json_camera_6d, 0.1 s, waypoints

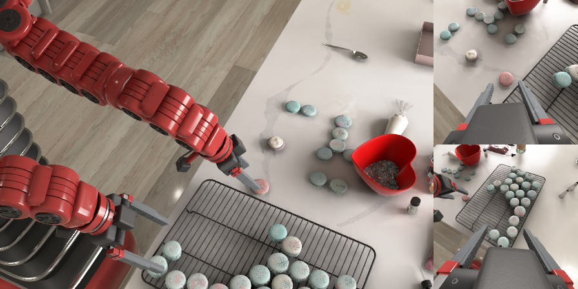R -105 181 937, 61 45 65, -5 84 -53, 80. L 72 68 1146, 49 43 76, 33 72 -61, 55. Camera 988, -3 -64 -77
{"right": {"position": [-0.105, 0.181, 0.937], "rotation": [0.789, -0.298, -0.538, -0.045, 0.844, -0.534], "gripper": 0.080}, "left": {"position": [0.072, 0.068, 1.146], "rotation": [0.809, -0.550, -0.207, 0.330, 0.717, -0.614], "gripper": 0.055}}

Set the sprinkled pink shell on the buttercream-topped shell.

{"right": {"position": [-0.105, 0.181, 0.937], "rotation": [0.788, -0.299, -0.538, -0.046, 0.844, -0.535], "gripper": 0.080}, "left": {"position": [0.095, 0.087, 1.181], "rotation": [0.810, -0.549, -0.208, 0.330, 0.718, -0.613], "gripper": 0.055}}
